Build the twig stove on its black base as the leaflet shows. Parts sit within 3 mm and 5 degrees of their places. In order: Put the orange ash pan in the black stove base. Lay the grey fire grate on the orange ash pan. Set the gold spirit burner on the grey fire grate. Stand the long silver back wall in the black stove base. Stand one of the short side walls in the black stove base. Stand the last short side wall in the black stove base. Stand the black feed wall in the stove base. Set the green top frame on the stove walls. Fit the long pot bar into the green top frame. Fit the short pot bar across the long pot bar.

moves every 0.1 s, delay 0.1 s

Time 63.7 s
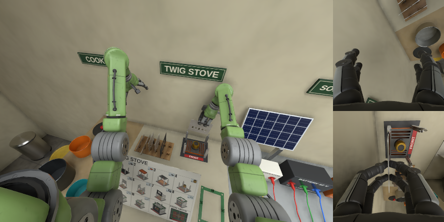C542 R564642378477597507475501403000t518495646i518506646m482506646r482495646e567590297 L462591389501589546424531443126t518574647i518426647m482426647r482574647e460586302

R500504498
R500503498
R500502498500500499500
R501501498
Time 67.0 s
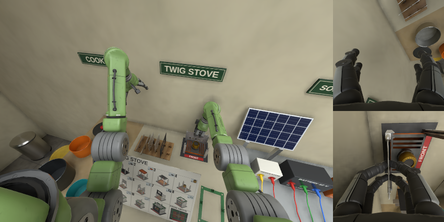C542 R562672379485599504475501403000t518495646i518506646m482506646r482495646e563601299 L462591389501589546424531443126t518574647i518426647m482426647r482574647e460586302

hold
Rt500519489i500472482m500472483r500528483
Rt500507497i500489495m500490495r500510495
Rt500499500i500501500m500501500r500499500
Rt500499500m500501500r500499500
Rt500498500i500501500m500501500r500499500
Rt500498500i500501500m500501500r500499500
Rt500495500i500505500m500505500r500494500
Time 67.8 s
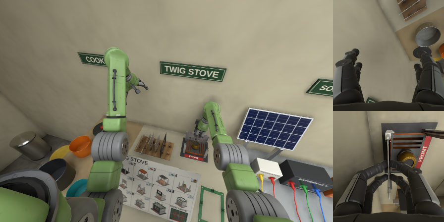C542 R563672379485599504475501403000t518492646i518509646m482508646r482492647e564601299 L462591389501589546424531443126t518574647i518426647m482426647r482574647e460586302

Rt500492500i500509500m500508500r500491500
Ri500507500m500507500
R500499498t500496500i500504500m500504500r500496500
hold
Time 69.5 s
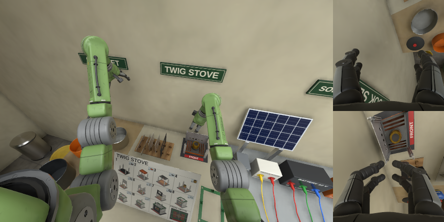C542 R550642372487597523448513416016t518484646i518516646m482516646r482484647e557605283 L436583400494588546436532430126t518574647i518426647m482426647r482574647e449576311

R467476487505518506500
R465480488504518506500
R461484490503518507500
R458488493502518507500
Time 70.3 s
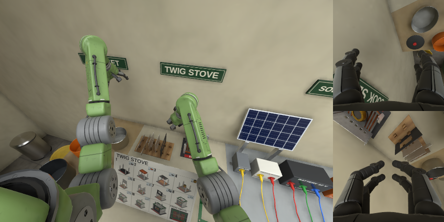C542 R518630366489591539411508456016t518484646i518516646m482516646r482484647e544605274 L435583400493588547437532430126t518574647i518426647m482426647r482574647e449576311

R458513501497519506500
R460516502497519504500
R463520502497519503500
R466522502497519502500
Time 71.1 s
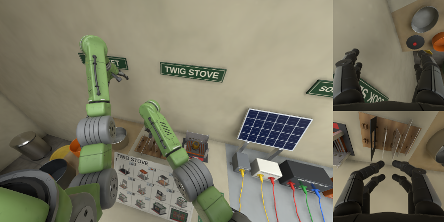C542 R487646369501594533400498510016t518484646i518516646m482516646r482484647e525598282 L435583400493588547437532430126t518574647i518426647m482426647r482574647e449576311

R485534502499513499500
R493527500500507500500
R499515499500503500500
hold
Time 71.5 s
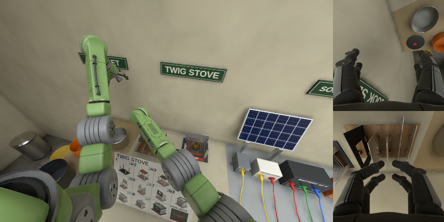C542 R480661370509595529404501528016t518484646i518516646m482516646r482484647e517595287 L435583400493588547437532430126t518574647i518426647m482426647r482574647e450576311

hold
hold
hold
hold
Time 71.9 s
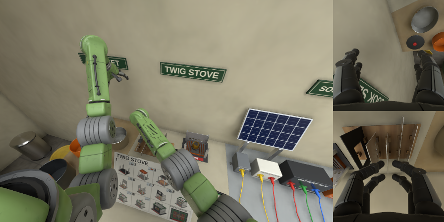C542 R480661370509595529404500529016t518484646i518516646m482516646r482484647e517595287 L435583400493588547437532430126t518574647i518426647m482426647r482574647e449576311

hold
R501499498
hold
hold
hold
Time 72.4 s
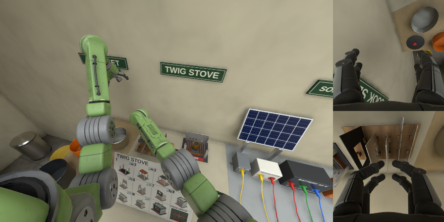C542 R480661370509595529404500529016t518484646i518516646m482516646r482484647e517595287 L435583400493588547437532430126t518574647i518426647m482426647r482574647e449576311

hold
L502499498
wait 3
R503506498501500502500
R504514498501499503500
R504519497
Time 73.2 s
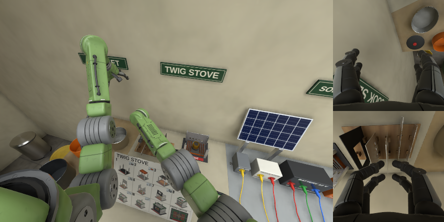C542 R480663370508595530404499529016t518484646i518516646m482516646r482484647e518598286 L435583400493588547437532430126t518574647i518426647m482426647r482574647e450576311

R503518498500500501500
R501518498
R501515499
R501508498
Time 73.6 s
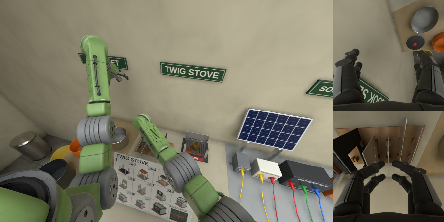C542 R480670370506595530404498528016t518484646i518516646m482516646r482484647e518599287 L435583400493588547437532430126t518574647i518426647m482426647r482574647e449576311

R501502498
hold
hold
hold
hold
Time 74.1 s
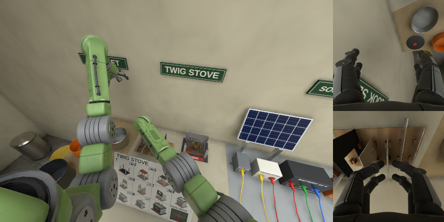C542 R480673370506595530404497528016t518484646i518516646m482516646r482484647e518600287 L435583400493588547437532430126t518574647i518426647m482426647r482574647e450576311

R502499498
hold
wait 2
Rt500505500i500495500m500496500r500506500
hold
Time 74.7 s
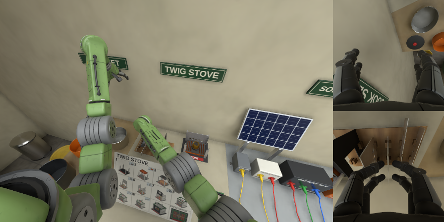C542 R480673370506595530404497528016t518484646i518516646m482516646r482484647e518600287 L435583400493588547437532430126t518574647i518426647m482426647r482574647e450576311

Rt500505500m500496500
Rt500505500i500495500m500495500r500506500
Rt500505500i500495500m500495500r500506500
Rt500505500i500495500m500495500r500506500
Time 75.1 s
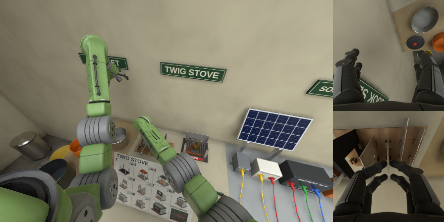C542 R480673370506595530404497528004t518491647i518510647m482511647r482491647e518600287 L435583400493588547437532430126t518574647i518426647m482426647r482574647e450576311

Rt500504500i500495500m500495500
Rt500504498i500493497m500493497r500508496
Rt500514492i500478488m500479488r500522487
Rt500523485i500466477m500467477r500535476
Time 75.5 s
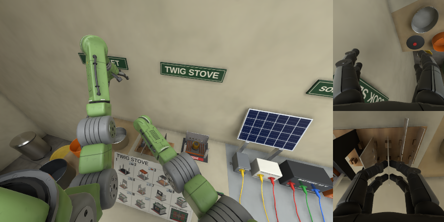C542 R480673370506595530404497528000t518493647i518508647m482508647r482494647e518600287 L435583400493588547437532430126t518574647i518426647m482426647r482574647e450576311

Rt500526483i500464474m500464474r500537473
Rt500525484m500465475
Rm500465476
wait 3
R501489498
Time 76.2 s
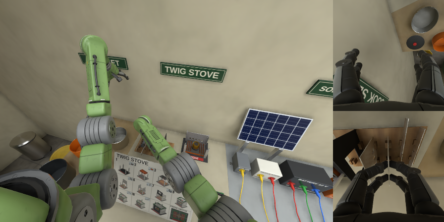C542 R480673370506595530404497528000t518495645i518506646m482507646r482495646e518600287 L435583400493588547437532430126t518574647i518426647m482426647r482574647e450576311

R502480498e502498499
R502474499501500501500e502498499
R503472498501500502500
R507464499501500507500
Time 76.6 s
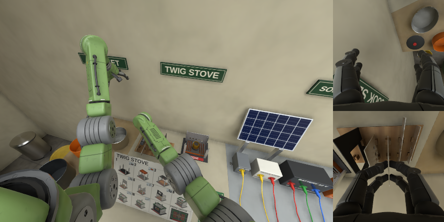C542 R481666370506595531404496528000t518495645i518506646m482507646r482495646e519600285 L435583400493588547437532430126t518574647i518426647m482426647r482574647e450576311

R514458500501499511500
R523453501503500514500
R531453499505502514500
R538457496505503511500
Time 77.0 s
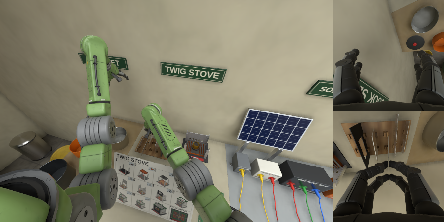C542 R488646370488593535407478528000t518495645i518506646m482507646r482495646e530602280 L435584400493588547437532430126t518574647i518426647m482426647r482574647e450576311

R542463494505504506500
R547469493505504501500
R550475492504504497500
R552480491503503496500
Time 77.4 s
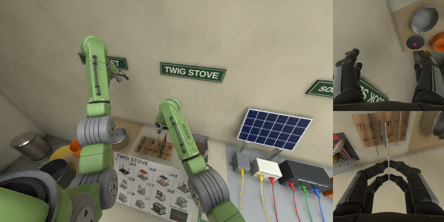C542 R504634369486590542409471530000t518495645i518506646m482507646r482495646e538604275 L435583400493588547437532430126t518574647i518426647m482426647r482574647e449577311

R553485491502502495500
R555488491501501494500
R556490490500500493500
R556493490500499493500
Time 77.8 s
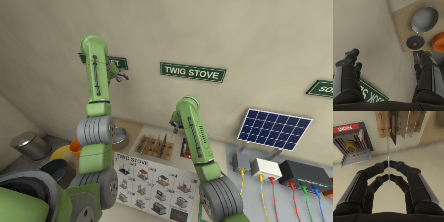C542 R529627365494589545408478532000t518495645i518506646m482507646r482495646e547605268 L435583400493588547437532430126t518574647i518426647m482426647r482574647e449577311

R556495490500499493500
R556498491499499493500e516505496
R556500491499498493500e516506498 Le500499502
R555504491498498493500
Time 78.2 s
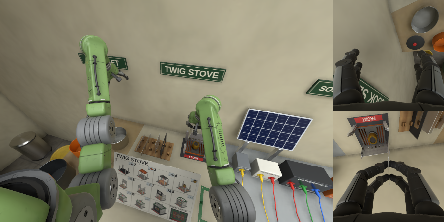C542 R549626362501590544406486530000t518495645i518506646m482507646r482495646e553606266 L435583400493588547437532430126t518574647i518426647m482426647r482574647e449576311

R554508491498498493500
R550516491498498493500
R544522491499498494500
R529524494499499496500
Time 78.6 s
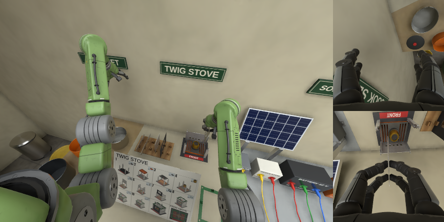C542 R570631358507591542404496527000t518495645i518506646m482507646r482495646e559608263 L435582400493588547437532430126t518574647i518426647m482426647r482574647e449575311

R515523496
R505514498500500499500
hold
hold
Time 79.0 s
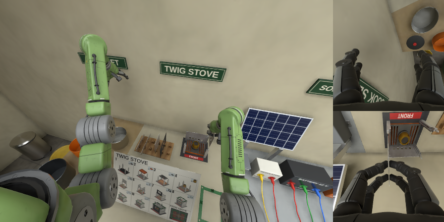C542 R577639357510591541403499526000t518495645i518506646m482507646r482495646e561613261 L435582400493588547437532430126t518574647i518426647m482426647r482574647e449575311

hold
R500499498
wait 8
R500499499
hold
hold
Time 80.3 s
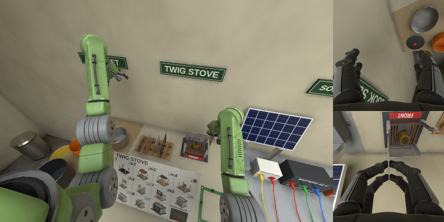C542 R576639357510591541403499526000t518495645i518506646m482507646r482495646e561613261 L435582400493588547437532430126t518574647i518426647m482426647r482574647e449575311

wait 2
R500498499
R499500499
R500502499
R500504498
R501504498
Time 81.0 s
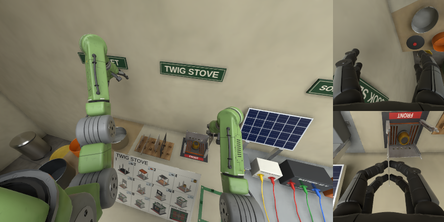C542 R576639357510591541403499526000t518495645i518506646m482507646r482495646e561613261 L435582400493588547437532430126t518574647i518426647m482426647r482574647e449575311

R500504499
R500504499
R500504499
R501505498
